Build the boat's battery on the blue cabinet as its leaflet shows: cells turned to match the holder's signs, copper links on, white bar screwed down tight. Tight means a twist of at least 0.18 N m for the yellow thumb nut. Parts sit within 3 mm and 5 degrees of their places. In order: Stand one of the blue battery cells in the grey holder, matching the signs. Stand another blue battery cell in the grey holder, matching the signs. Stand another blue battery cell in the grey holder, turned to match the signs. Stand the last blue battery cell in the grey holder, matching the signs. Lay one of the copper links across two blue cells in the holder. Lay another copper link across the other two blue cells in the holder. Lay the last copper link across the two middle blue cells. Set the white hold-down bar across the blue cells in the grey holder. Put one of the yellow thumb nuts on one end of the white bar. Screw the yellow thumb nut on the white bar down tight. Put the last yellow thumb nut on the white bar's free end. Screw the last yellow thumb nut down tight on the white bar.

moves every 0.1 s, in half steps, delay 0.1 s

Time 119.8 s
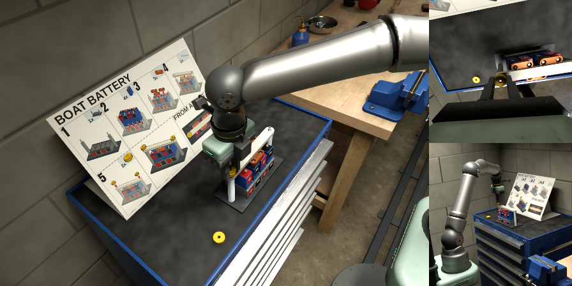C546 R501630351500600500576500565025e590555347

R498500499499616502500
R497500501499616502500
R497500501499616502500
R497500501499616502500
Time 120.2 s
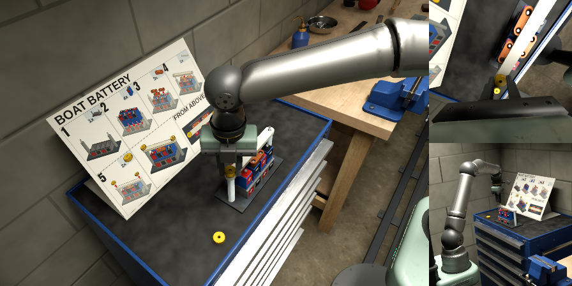C546 R501630351500600500598500482026e589555342

R498500499499618502500
R497500501500620500500
R499500502500604500500
R499500502500558500500
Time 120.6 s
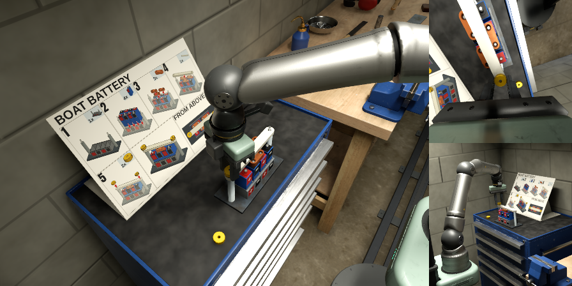C546 R500630351500600500540500408026e588555337

R502500501500520500500
hold
hold
R500502500500500500513
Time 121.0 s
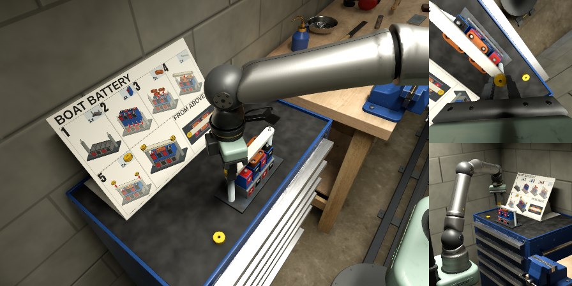C546 R500630351500600500524500403025e588555337

hold
hold
hold
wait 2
R500498500500454500497
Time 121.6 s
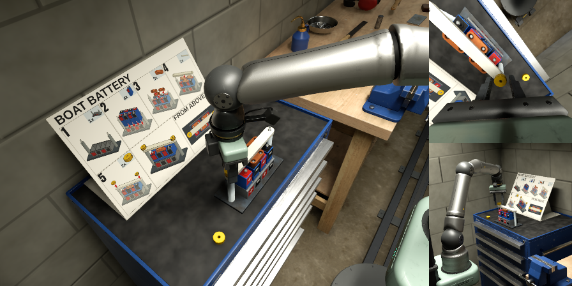C546 R500630351500600500524500403038e588555337

R500498500500406500500e504500523
R502498501502388501500
R502498501502388501500
R501498498500388500500
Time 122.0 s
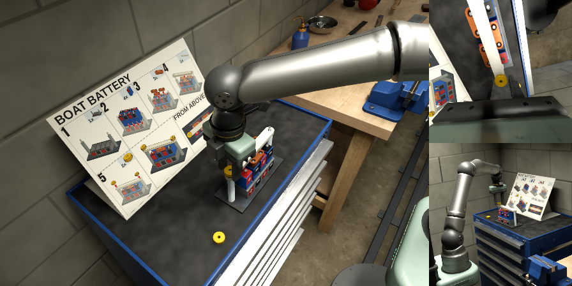C546 R500630352500600500573500432035e589555340

R500500500500396500500
R500500500500436500500
R501498498500478500500
hold
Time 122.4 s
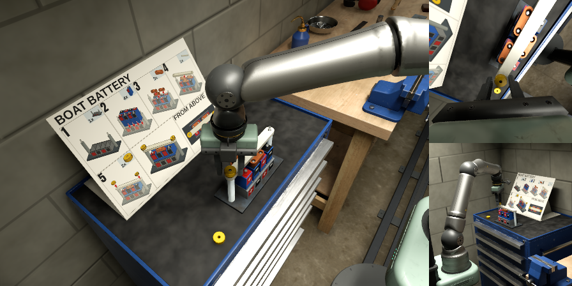C546 R501629352499600500600501495035e590555343

R500500500
R500500500501500498465
hold
hold
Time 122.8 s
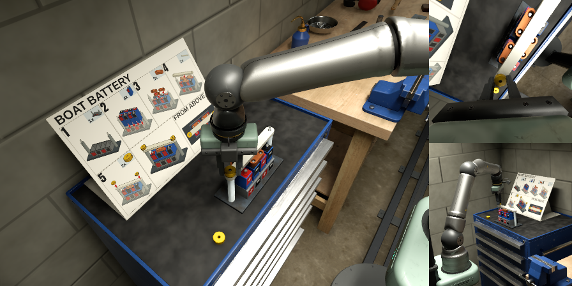C546 R501629351500600500600500497026e590555343

hold
R498500499499508502500
R498500499499540502500
R498502499500576500500
R498502499500594500500
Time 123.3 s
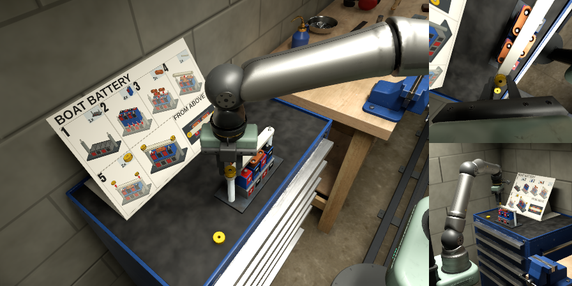C546 R501629351500600500599500484026e590555343

R499502502499598502500
R499500502499596502500
R500500500500590500500
R500500500500556500500
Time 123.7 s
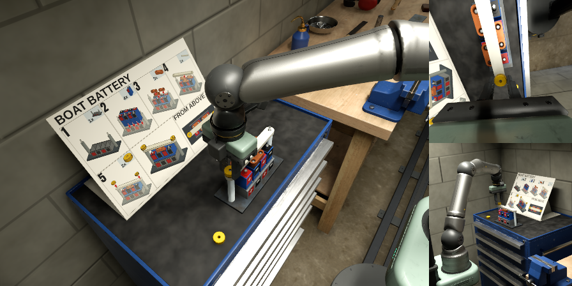C546 R500629351500600500565500424027e589555339

hold
R500500500500504500500
hold
hold
R500500500500502500512
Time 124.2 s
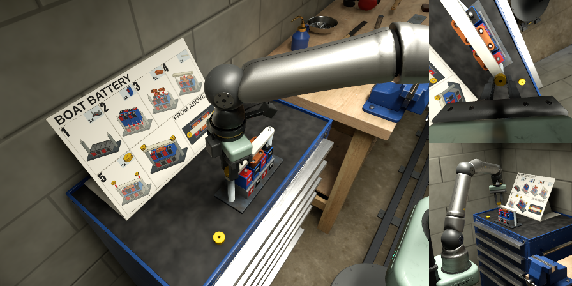C546 R500629351500600500544500410025e589555338

hold
hold
hold
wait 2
R500494500
